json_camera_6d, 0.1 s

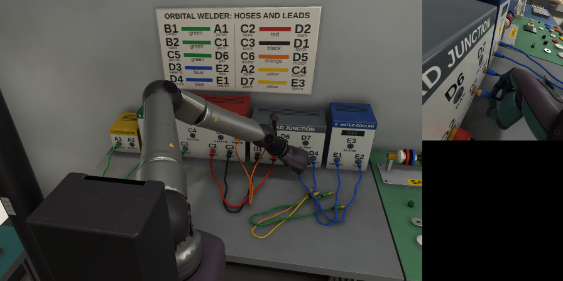R 300 92 1216, 13 54 83, 98 7 -21, 0, tips 16 36 106, 18 56 109, 7 45 66, -10 42 59, -21 40 53. Base. Camera 761, -5 -85 -53
{"arm": {"position": [0.300, 0.092, 1.216], "rotation": [0.172, -0.837, 0.519, 0.976, 0.073, -0.206], "gripper": 0.000, "thumb": [0.016, 0.036, 0.106], "index": [0.018, 0.056, 0.109], "middle": [0.007, 0.045, 0.066], "ring": [-0.010, 0.042, 0.059], "little": [-0.021, 0.040, 0.053]}, "base": [0.000, 0.000, 0.000]}

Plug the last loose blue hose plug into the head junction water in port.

{"arm": {"position": [0.299, 0.086, 1.219], "rotation": [0.169, -0.840, 0.516, 0.976, 0.071, -0.204], "gripper": 0.000, "thumb": [0.018, 0.041, 0.104], "index": [0.020, 0.049, 0.105], "middle": [0.007, 0.045, 0.064], "ring": [-0.010, 0.043, 0.057], "little": [-0.021, 0.041, 0.053]}, "base": [0.000, 0.000, 0.001]}
